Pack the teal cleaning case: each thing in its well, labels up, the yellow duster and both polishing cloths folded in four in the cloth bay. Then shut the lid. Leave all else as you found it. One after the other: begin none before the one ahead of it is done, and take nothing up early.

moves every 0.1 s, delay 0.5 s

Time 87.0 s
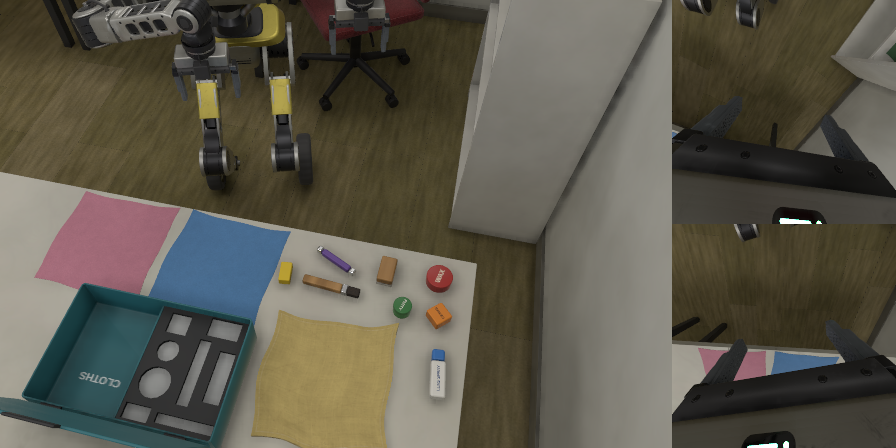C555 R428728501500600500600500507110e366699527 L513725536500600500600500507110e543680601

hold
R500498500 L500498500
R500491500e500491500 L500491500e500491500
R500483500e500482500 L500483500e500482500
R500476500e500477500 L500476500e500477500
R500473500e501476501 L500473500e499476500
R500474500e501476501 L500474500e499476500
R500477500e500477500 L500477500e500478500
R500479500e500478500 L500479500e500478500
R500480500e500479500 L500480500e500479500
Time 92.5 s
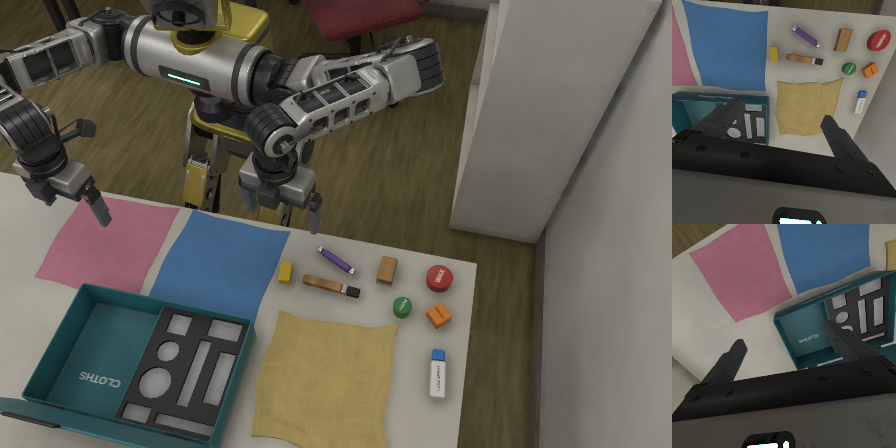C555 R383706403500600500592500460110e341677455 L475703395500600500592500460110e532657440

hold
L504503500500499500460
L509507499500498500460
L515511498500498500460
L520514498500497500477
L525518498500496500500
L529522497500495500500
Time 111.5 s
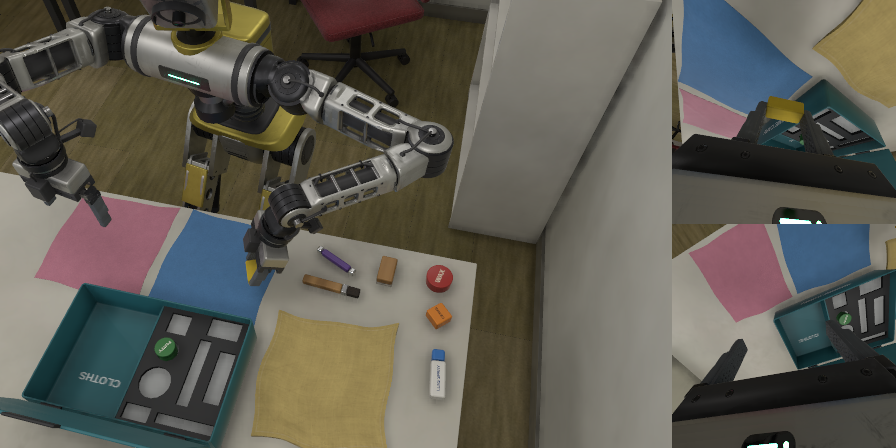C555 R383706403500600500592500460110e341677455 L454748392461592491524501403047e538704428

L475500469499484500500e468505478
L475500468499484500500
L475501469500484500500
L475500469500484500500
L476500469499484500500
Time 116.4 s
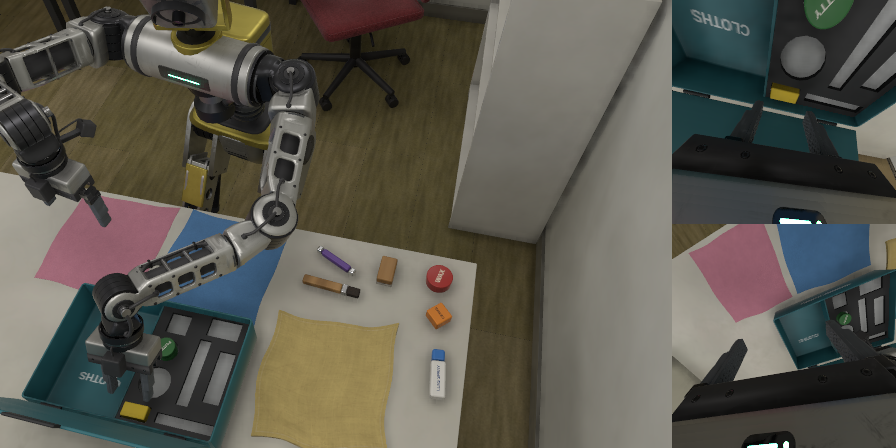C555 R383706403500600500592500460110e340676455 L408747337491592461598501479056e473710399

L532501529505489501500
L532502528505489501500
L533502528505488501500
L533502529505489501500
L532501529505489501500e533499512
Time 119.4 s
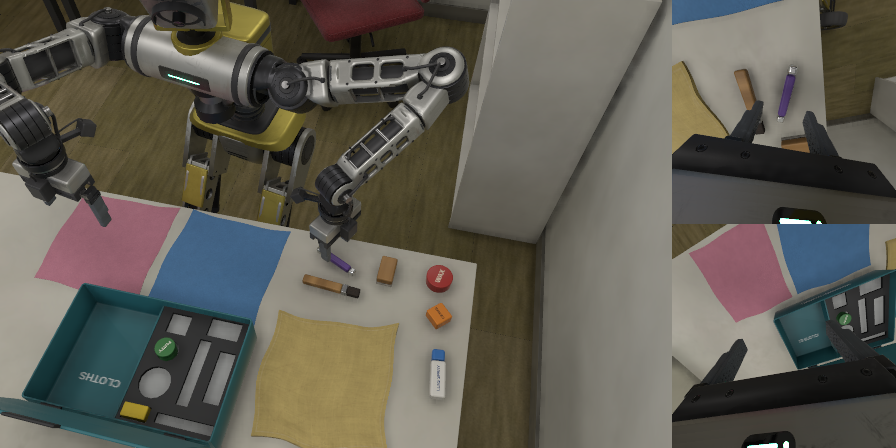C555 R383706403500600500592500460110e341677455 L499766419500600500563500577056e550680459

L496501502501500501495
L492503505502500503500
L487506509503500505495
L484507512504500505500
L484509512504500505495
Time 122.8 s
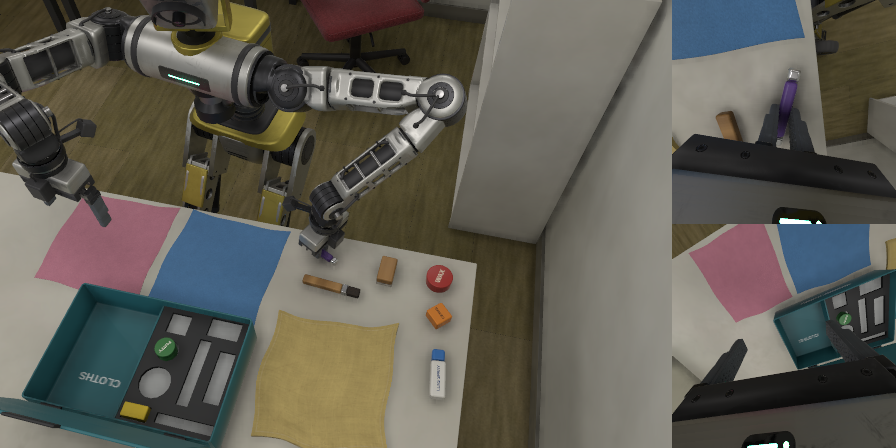C555 R383706403500600500592500460110e341677455 L489778426489599508563500577015e549686451

L484480471498496501500
L481482468498495501500
L480482467498495501500
L481482468497495501500
L481483468497495501500
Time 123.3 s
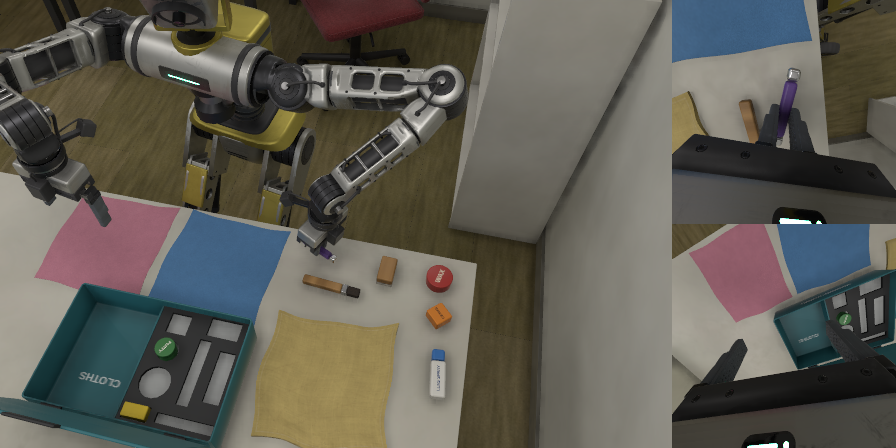C555 R383706403500600500592500460110e341677455 L487766419488599507561502579015e549685453

L480483467497495501500
L480484467497495502500
L480486467497495502500e482517473
L479489466497495501500e480513472
L479491465497495501500e477513472
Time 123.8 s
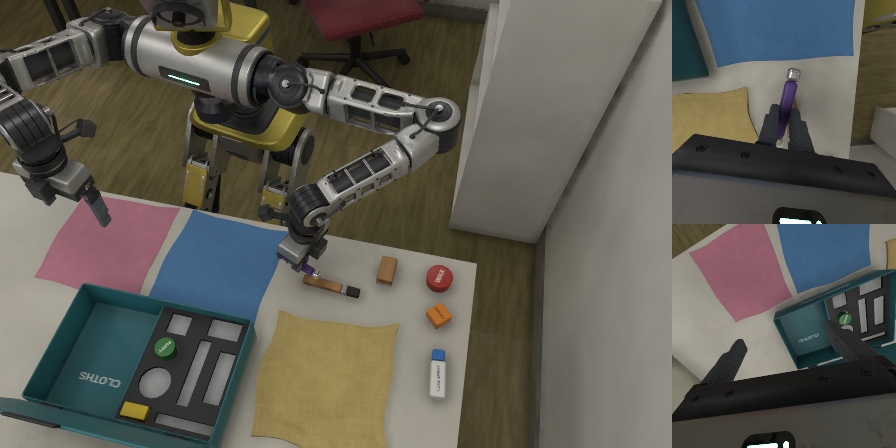C555 R383706403500600500592500460110e341677455 L477757402486599501554506584015e545696440

L478494465498495501500
L478496466498495501500
L478498465497496501500
L478500465497496501500
L477501465497496501500
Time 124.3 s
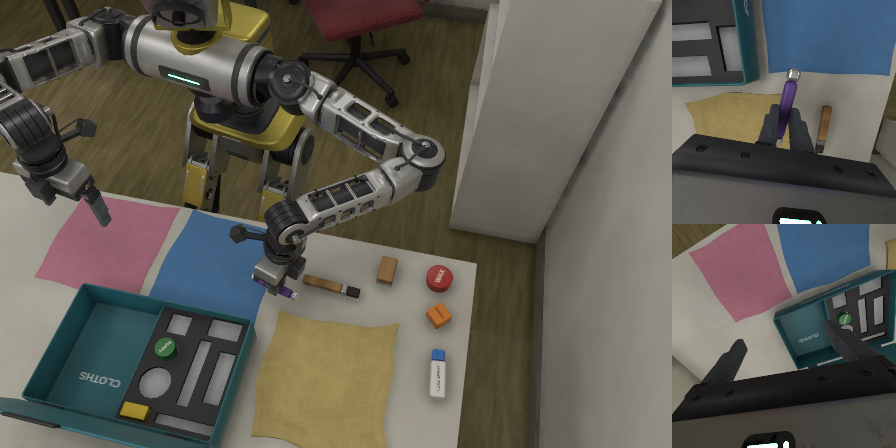C555 R383706403500600500592500460110e341676455 L467750386484599496546511588015e538704428

L477501465497496501500
L478501465497496501500
L478501465497496501500
L478500465497496501500
L478500465497496501500
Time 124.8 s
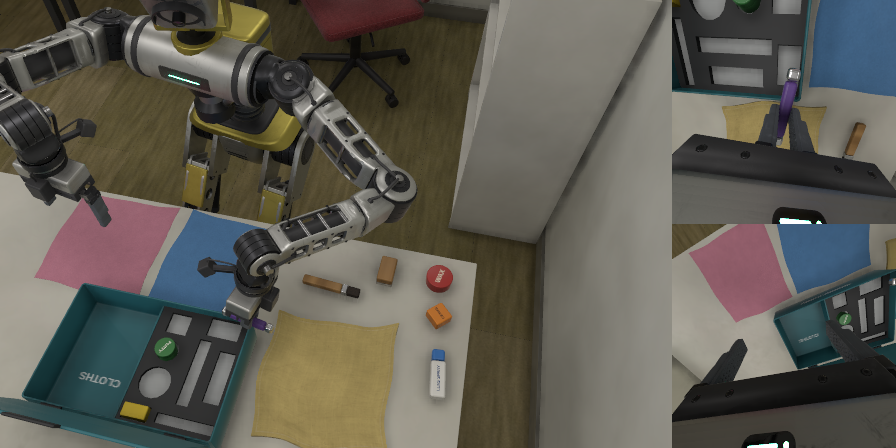C555 R383706403500600500592500460110e341677455 L454749366482598491538515591015e520711413

L478500465497495501500e467493487
L478501465497495501500
L479501465497496501500
L480503468497497501500
L484507473498497501500
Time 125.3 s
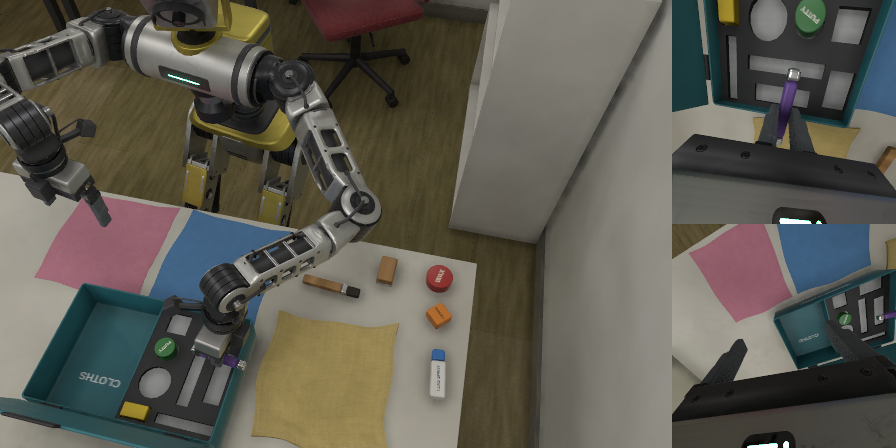C555 R383706403500600500592500460110e341677455 L444749349482597486532519593015e507713405

L488511478498498501500
L493516484
L496518489499499500500
L498516494499499500500
L499512497
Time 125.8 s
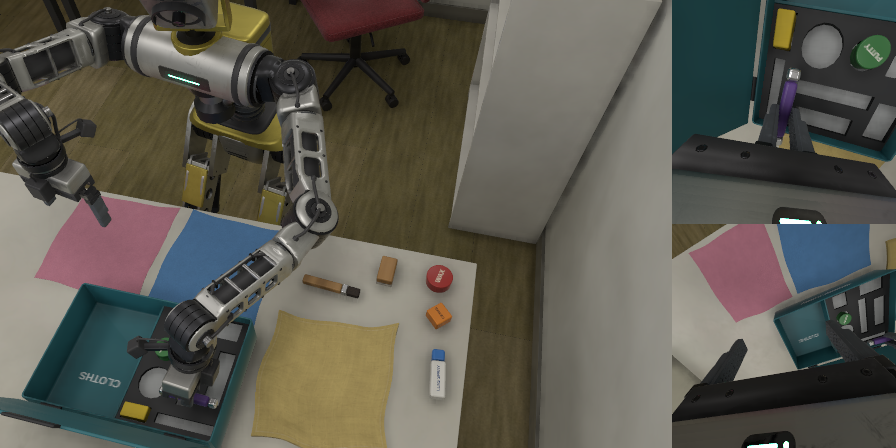C555 R383706403500600500592500460110e341677455 L432750332481597482524523594015e487709400

hold
L500502499
hold
L500500500
hold
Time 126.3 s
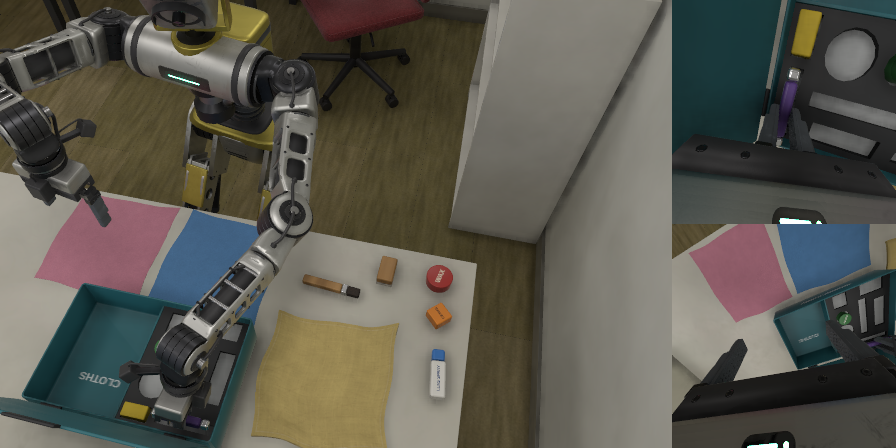C555 R383706403500600500592500460110e341677455 L429758325481596480522524594015e475710399

L500503501
L499506501
L499508501
L499507501
L500506500
L500505500
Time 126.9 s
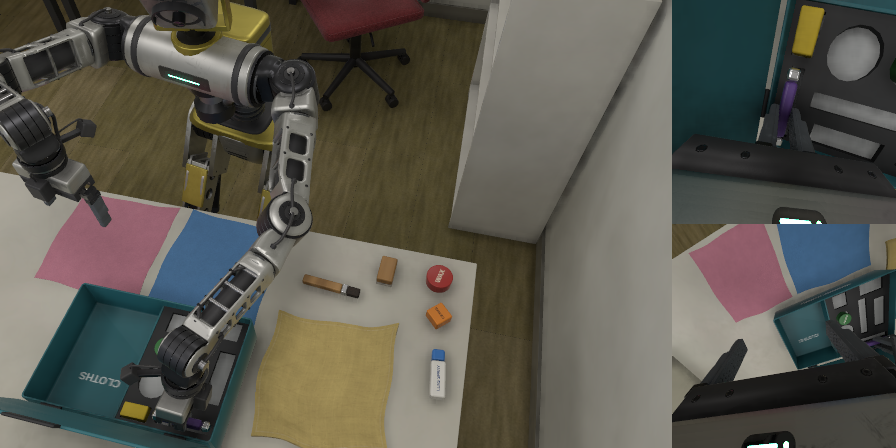C555 R383706403500600500592500460110e341677455 L429759325481596480522524594015e475710399

hold
hold
hold
L500500500500500500515
L500500500500500500508
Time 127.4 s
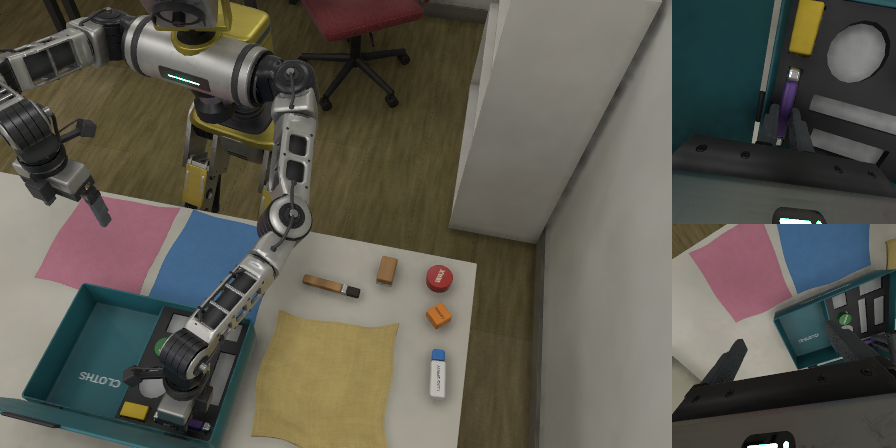C555 R383706403500600500592500460110e341677455 L429763326481596480522524594015e475712400

hold
hold
hold
hold
L501495501
L501490503
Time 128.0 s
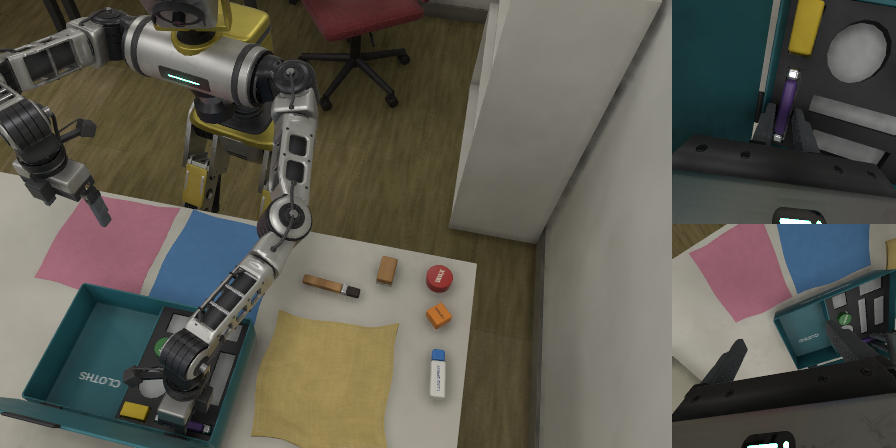C555 R383706403500600500592500460110e341677455 L429763326481596480522524594023e475712400

L501482505
L502477508
L504470510
L508467511e520488499
L518471511501500499500
L526480510501500498500
L519490506
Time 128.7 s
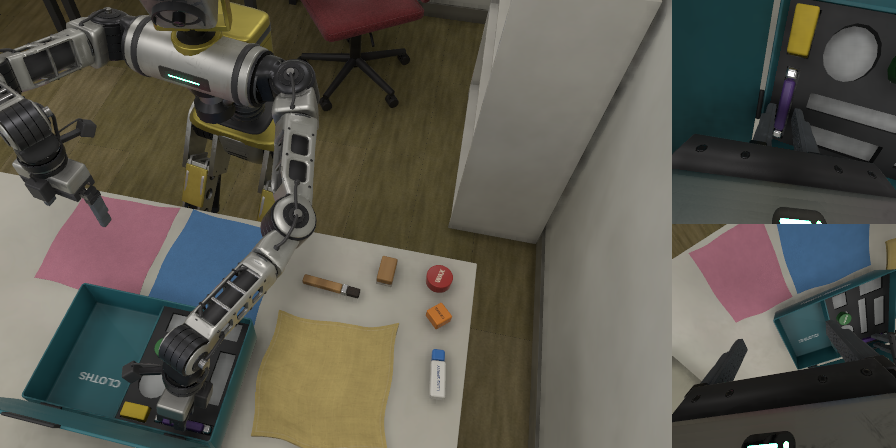C555 R383706403500600500592500460110e341677455 L429758327481596479522525594023e479711399

L507497503501500499500
hold
hold
L505501501500499499540
L511501502500499499540
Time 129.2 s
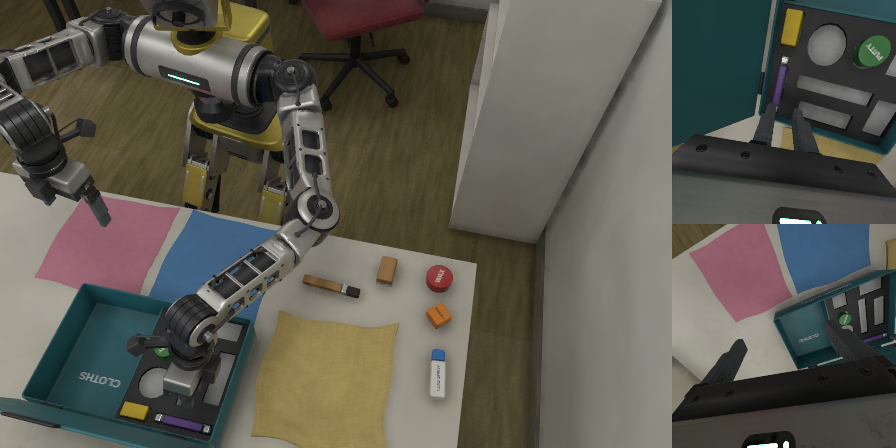C555 R383706403500600500592500460110e341677455 L438744333483596480522524594023e490707400

L519502503501499498540
L525501505502499498540
L531502507502499497540
L536503508502499496540
L539503508502499496540
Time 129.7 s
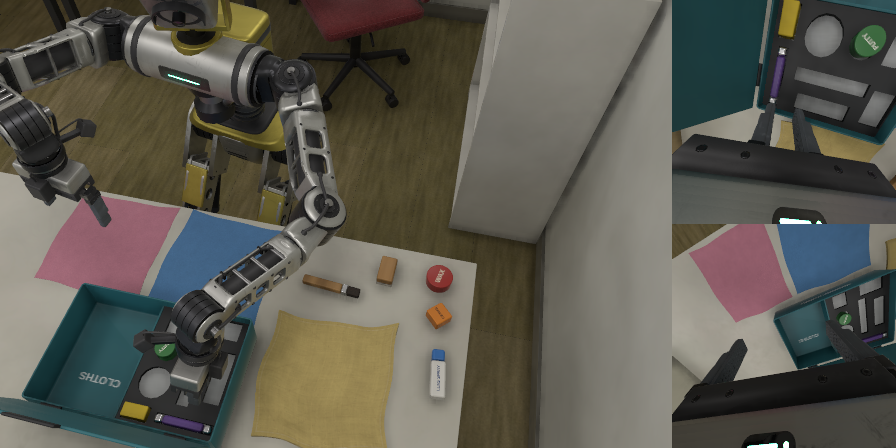C555 R383706403500600500592500460110e341677455 L439744333484597480522523595040e491707400

L540502509502499495533
L541503509502498495500
L541503509503498495500
L541502508503499496500e523495511
L540502508502499496500
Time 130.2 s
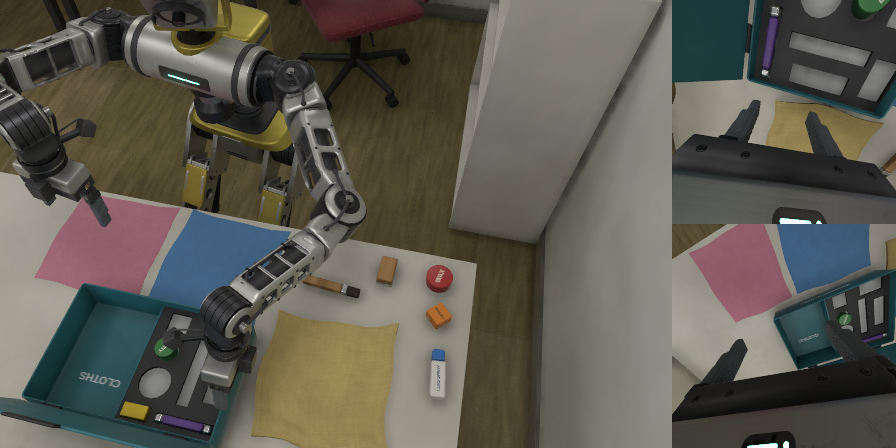C555 R383706403500600500592500460110e341677455 L455745337490598483521519596092e503708403

L540503509502498496500
L540503509502498495500
L541502508502498495500
L541502508502499495500
L540503509503499496500
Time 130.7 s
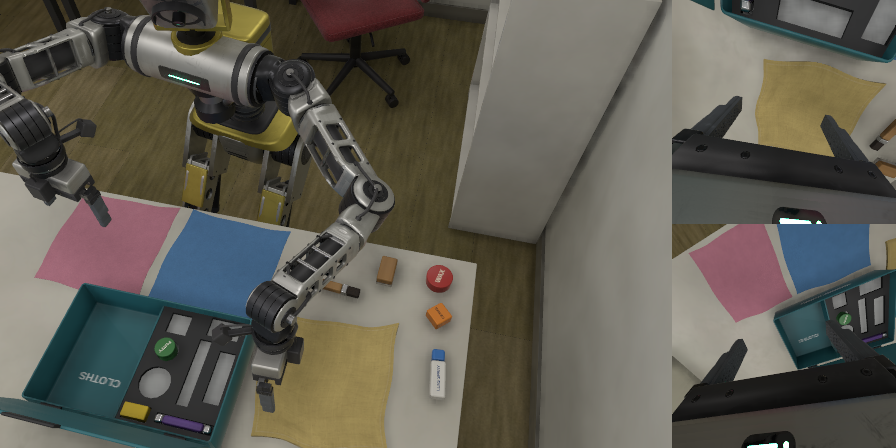C555 R383706403500600500592500460110e341677455 L474746341498599486520514597110e514707408

L540503509503498496500
L541502509502498495500
L541502509502498495500
L540503509502499496500
L540504508502499496500
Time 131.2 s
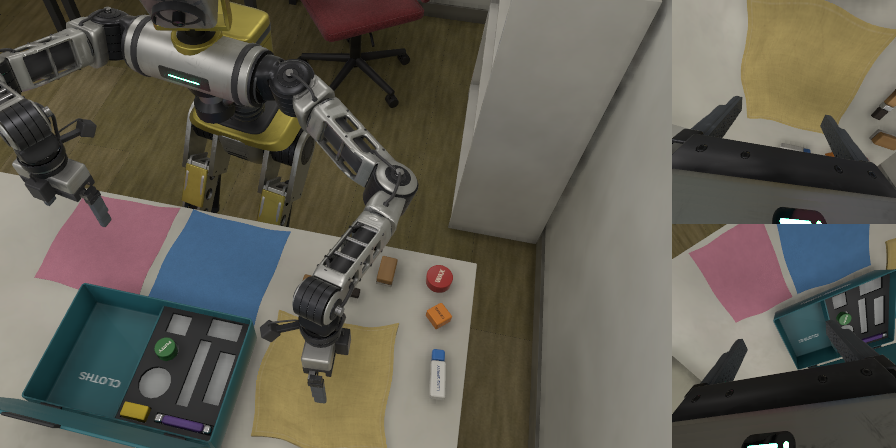C555 R383706403500600500592500460110e341677455 L498748346507599490519509598110e526706416

L540507507502499496500
L538511506502498496500
L536517504501499497500
L534521503501499498500
L531524502
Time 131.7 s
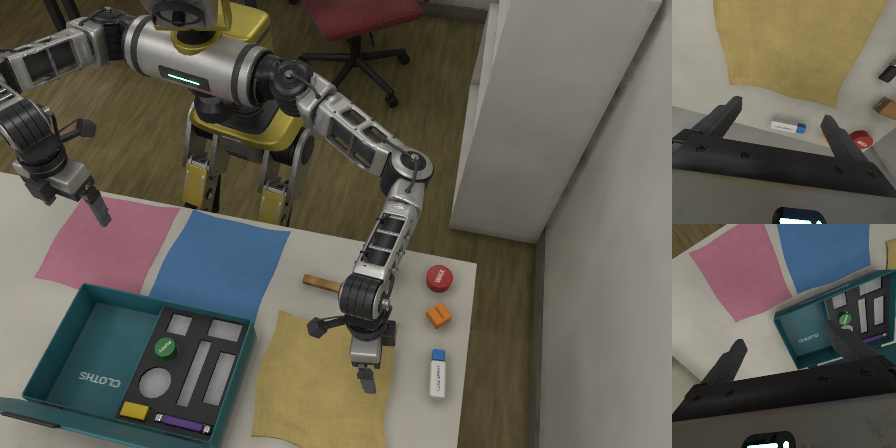C555 R383706403500600500592500460110e341677455 L520749351515599494516503599110e533704423

L527525500500500499500
L521523499
L516519499
L511514500
L508510500
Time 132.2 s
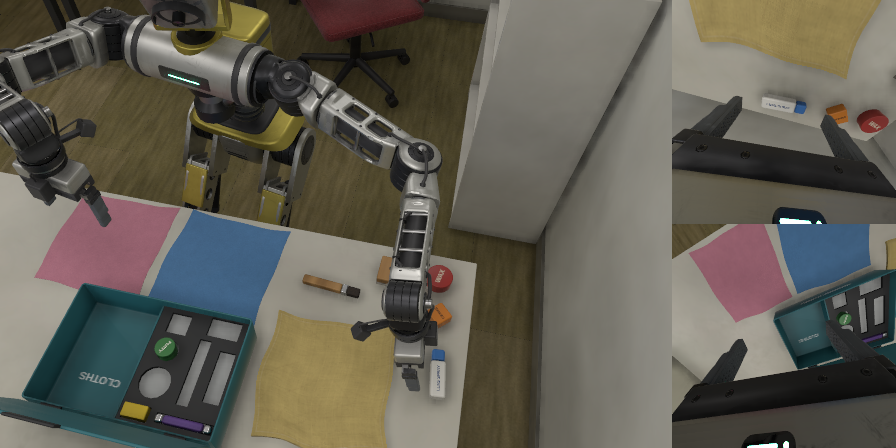C555 R383706403500600500592500460110e341677455 L537756353520598497514500599110e536704426

hold
hold
hold
hold
L500504500500499500500
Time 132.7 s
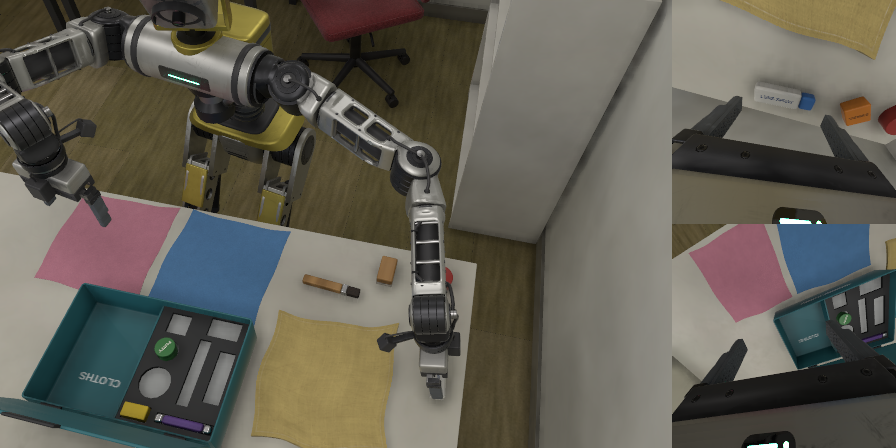C555 R383706403500600500592500460110e341677455 L548767353520598497514500599110e536707426

L500508500
L500512500500499500500
L500513500499499500500
L500513500
L500512500e499499498
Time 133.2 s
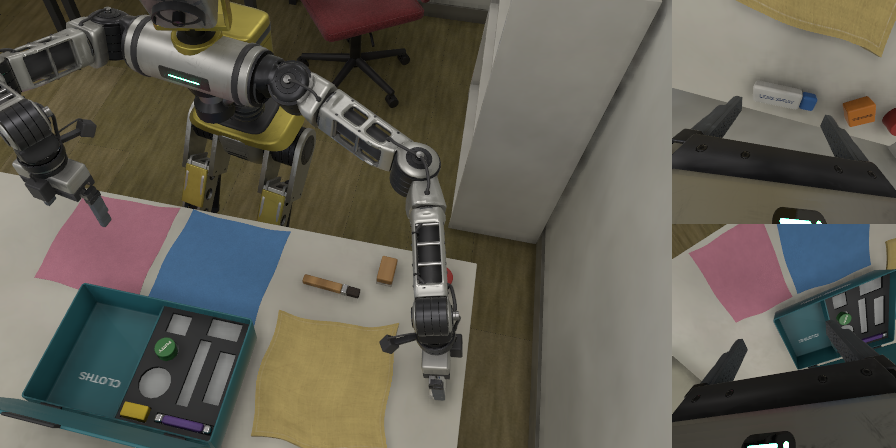C555 R383706403500600500592500460110e341677455 L549769353520598497514500599110e536707426

L500511500e498500497
L501507500
L500505500
hold
hold
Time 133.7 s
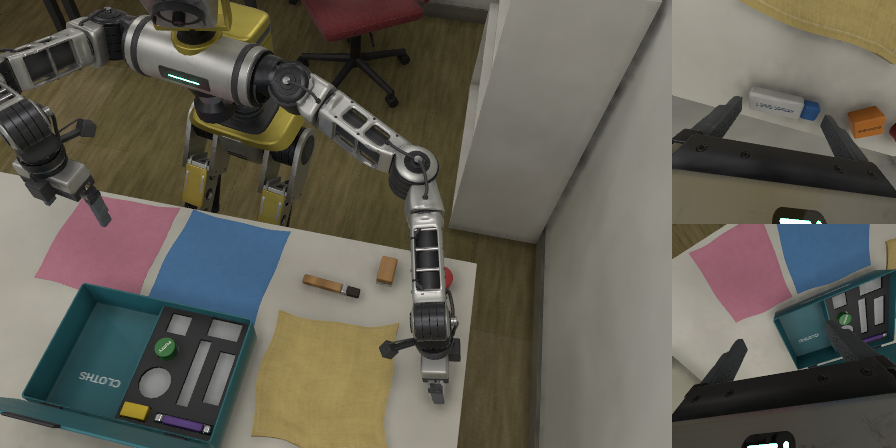C555 R383706403500600500592500460110e341677455 L549775353520598497513500599110e535708425

hold
L500499500500500500495
hold
L500500500500500500495
hold
L500500500500500500495
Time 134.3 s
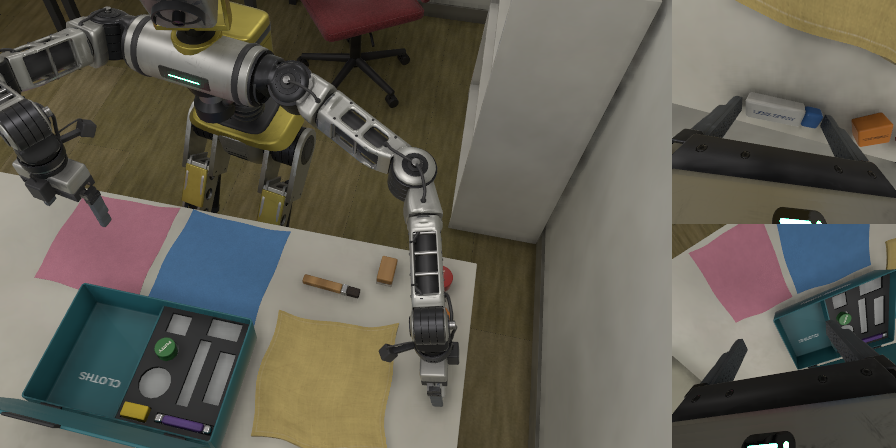C555 R383706403500600500592500460110e340676455 L549778353520598497513501599110e535709425

hold
hold
L500500500500500500505
hold
hold
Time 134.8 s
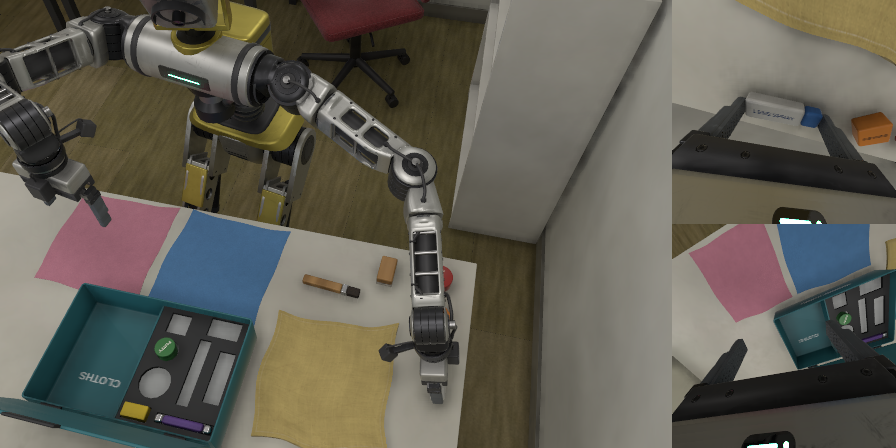C555 R383706403500600500592500460110e340676455 L549777353520598497513501599099e535709425

L500495500
L500489500
L500480500
L497475500
L488473499
L477475499
L468480498501501500500
L463486498
L460490498500501500500
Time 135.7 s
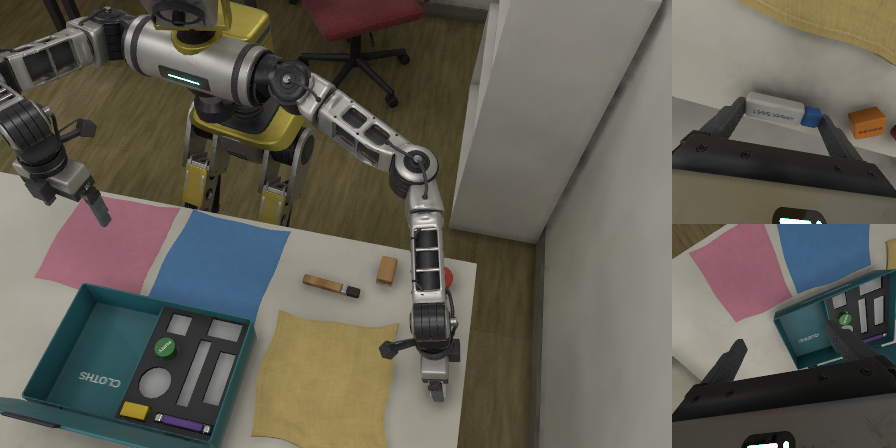C555 R383706403500600500592500460110e340676455 L549773353520598497513500599099e535707426

L460491498500501500500
L460490497500502500500
L460489497
L460489498500501500500
L460490498500501500500e487499487
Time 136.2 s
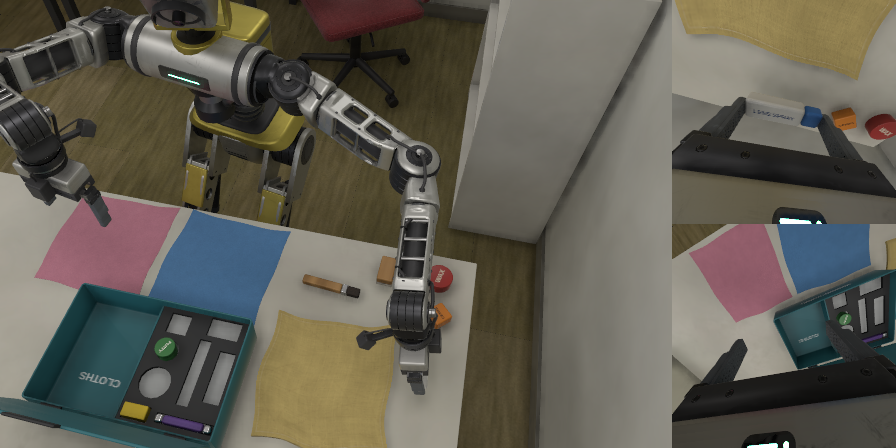C555 R383706403500600500592500460110e340676455 L536761352521598497514500599099e535705425

L460490498
L460489498500501500500
L460490498500502500500
L460491498
L460492498
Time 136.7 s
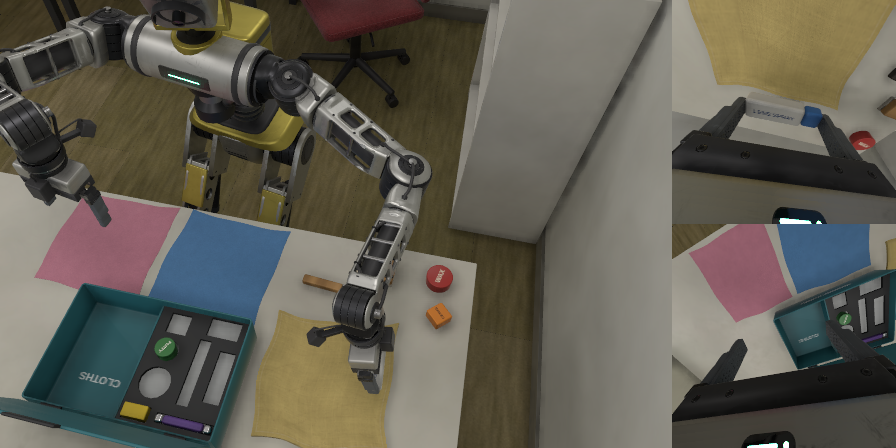C555 R383706403500600500592500460110e341677455 L513755351521598496516500599099e529706418

L459493497500501500500
L459496497500502500500
L459498498
L459499498500501501500
L459501498500501501500
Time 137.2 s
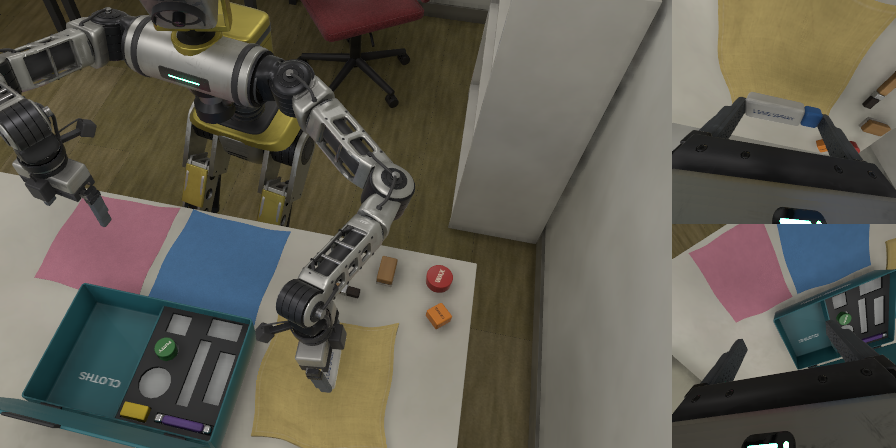C555 R383706403500600500592500460110e341677455 L492750350521598496518500598099e519707411

L459502498500501500500
L459502498500502500500e469497490
L459501498
L461502498
L467507498500501500500
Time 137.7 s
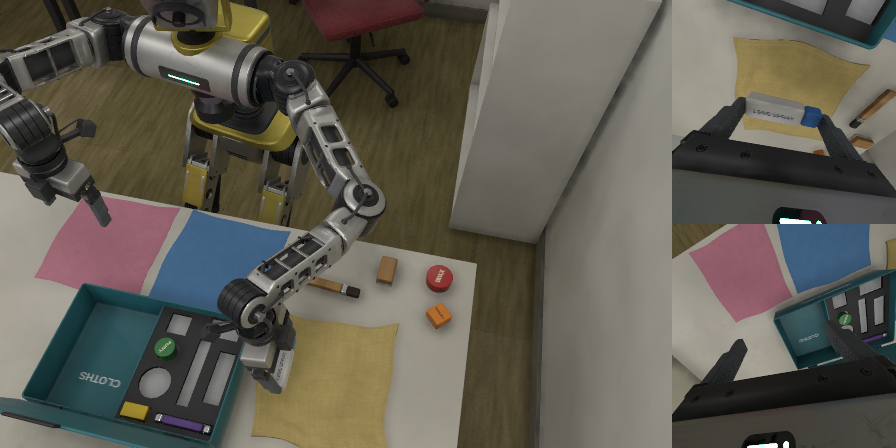C555 R383706403500600500592500460110e341677455 L472748349521598496520500598099e507708405

L475511498
L484515499499501500500
L491518500
L497517500
L499513500
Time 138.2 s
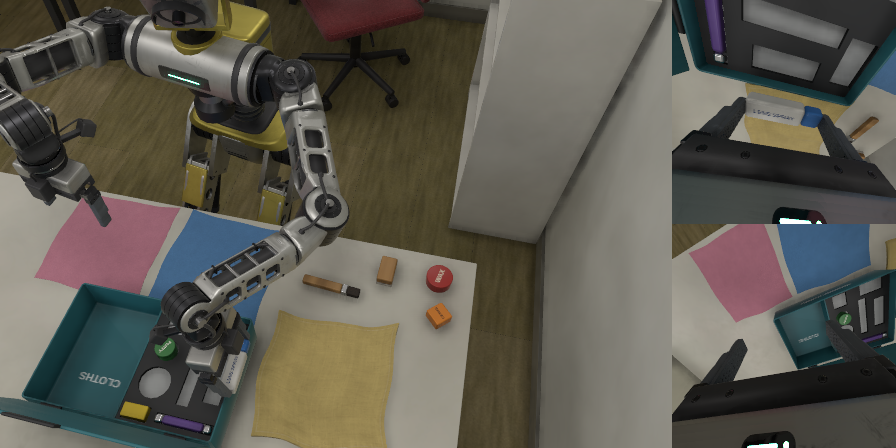C555 R383706403500600500592500460110e341676455 L450749348520598496522500598099e490708400

L500506500
hold
hold
L500503501
L500507501
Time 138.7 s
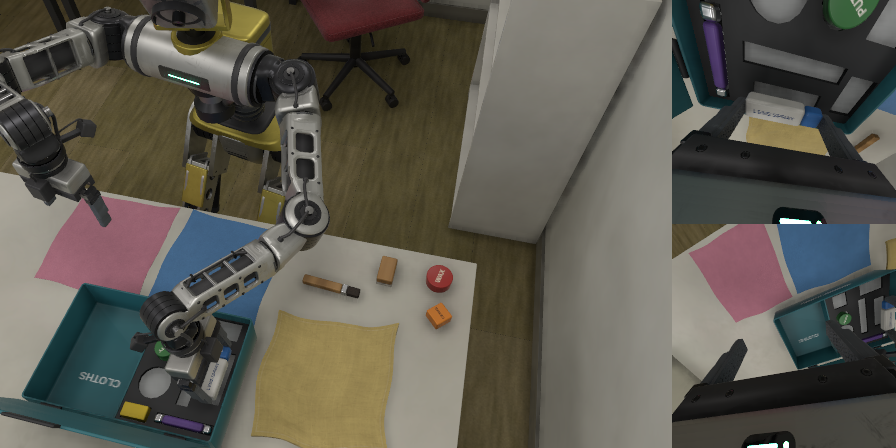C555 R383706403500600500592500460110e341677455 L442758347520598495523500597099e483711400

L501508501
L501507500
L500506500
L499506500
L500504500
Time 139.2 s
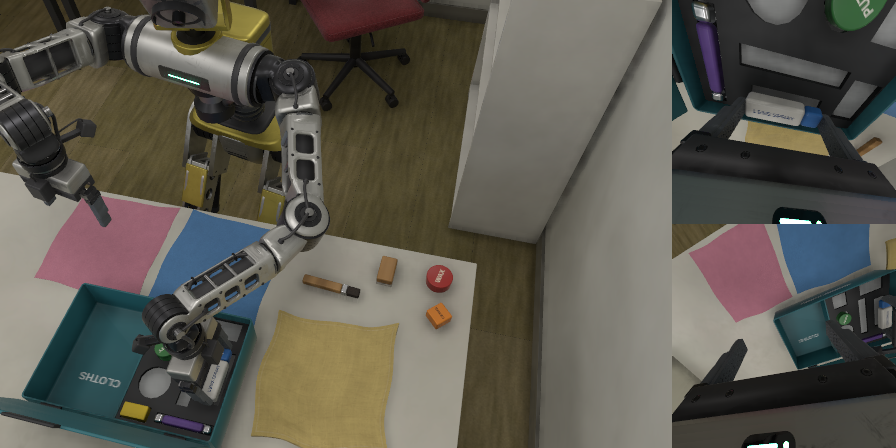C555 R383706403500600500592500460110e341677455 L442760347520598495523500597099e483712400

hold
L500500500
hold
L500500500501500500514
L500500500501500500510
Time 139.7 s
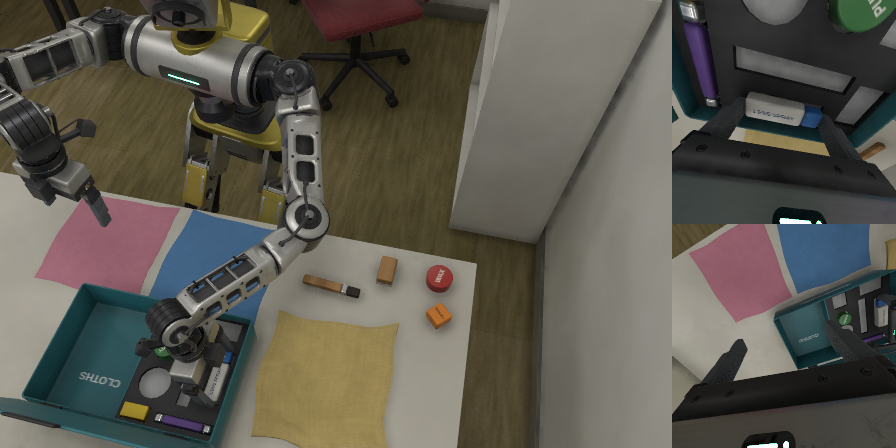C555 R383706403500600500592500460110e341677455 L443763347520598495523500597099e483714400

hold
hold
hold
hold
L500494500
L500488500
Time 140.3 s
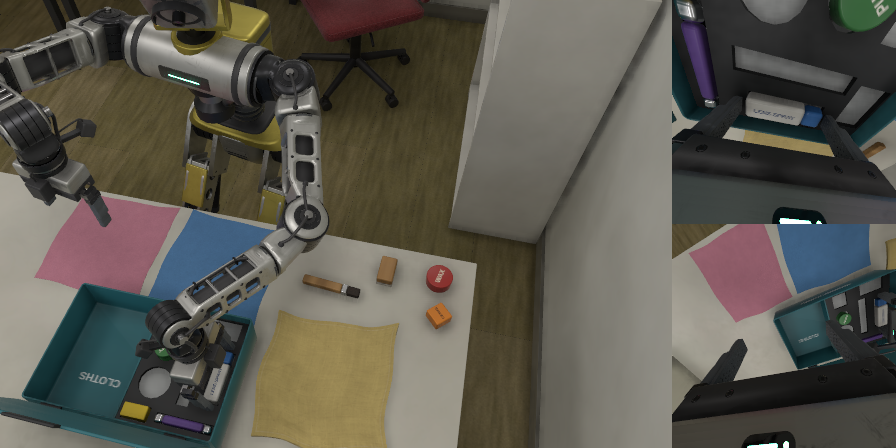C555 R383706403500600500592500460110e341677455 L442764347520598495523500597109e483714400

L500481500
L501475501
L503468504500500501500e508485498
L507467507e515484500
L515475515500501502500e528487502
L523486523501501503500e541489506
L528495528502501504500e548492511
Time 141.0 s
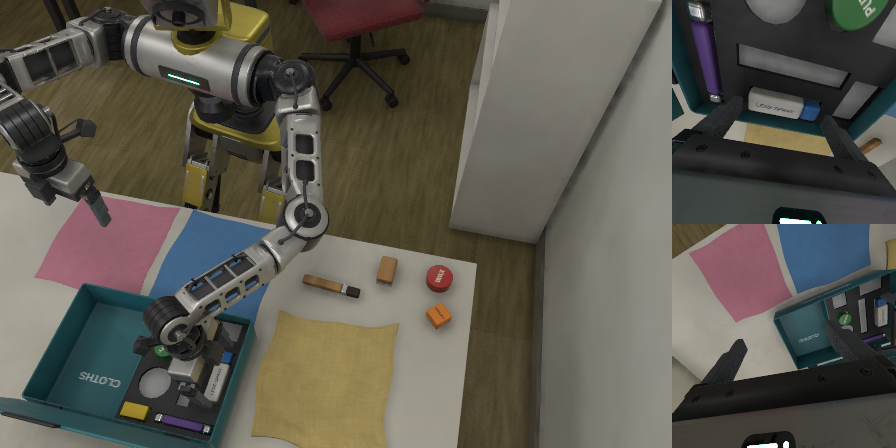C555 R383706403500600500592500460110e341677455 L443758347520598495523500597109e483711400

L528500530502502505500e546498514
L527502530502502505500e543503517
L528503530502501505500e542502520
L528502530502501505500
L528502530502502504500
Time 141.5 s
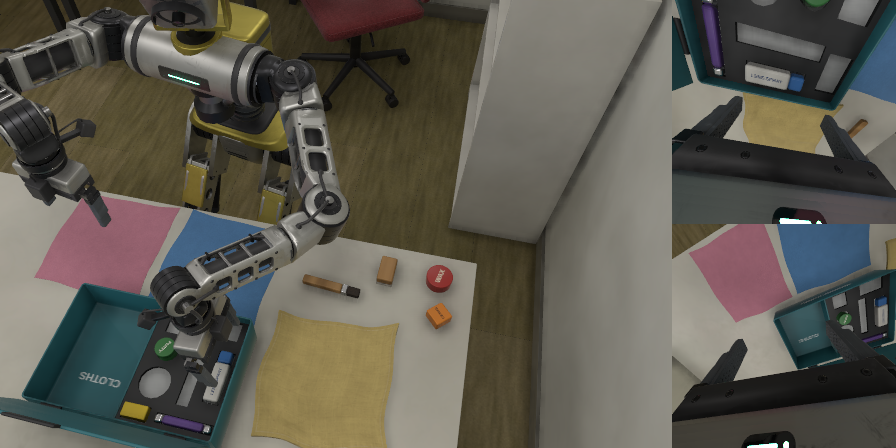C555 R383706403500600500592500460110e341677455 L450745355516599495524501597109e500704402

L528503529502502504500
L528503529502501504500
L528505529502501504500
L527508529501501503500
L527512529501501502500
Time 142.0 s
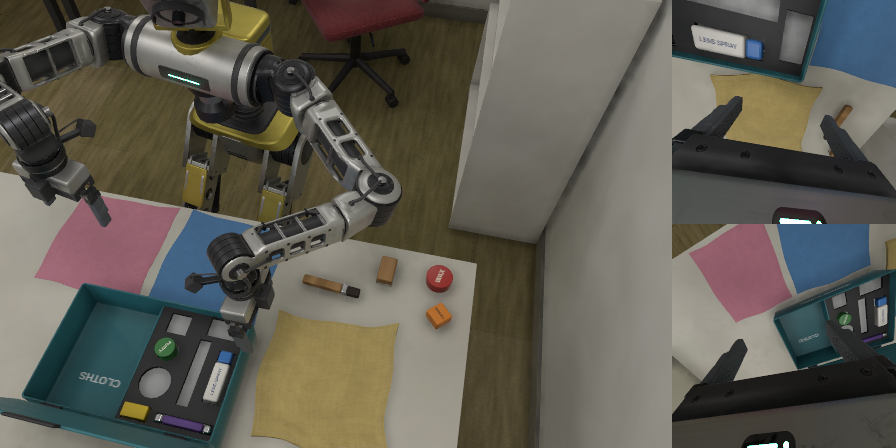C555 R383706403500600500592500460110e340676455 L463746369508600497527501596109e518705410

L526515528501501502500
L525518527
L524519526
L523521524
L520523521
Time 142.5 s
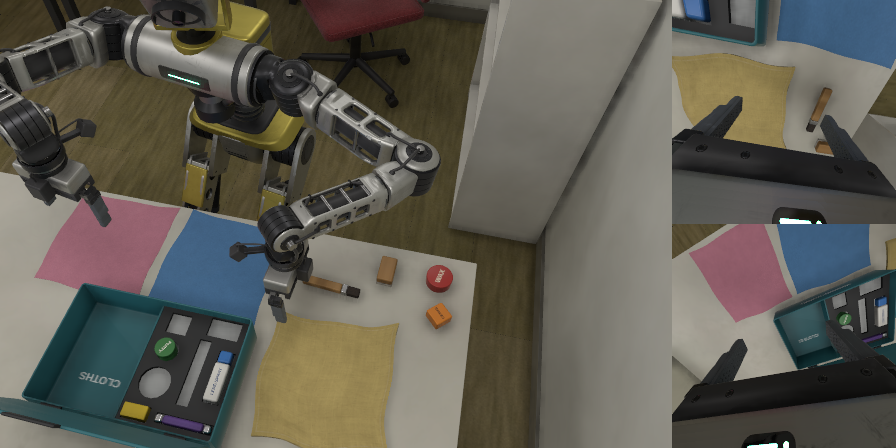C555 R383706403500600500592500460110e340676455 L479749386501600499530501595109e539701430

L514524515
L509523509
L504518505
L501512502
L500506500
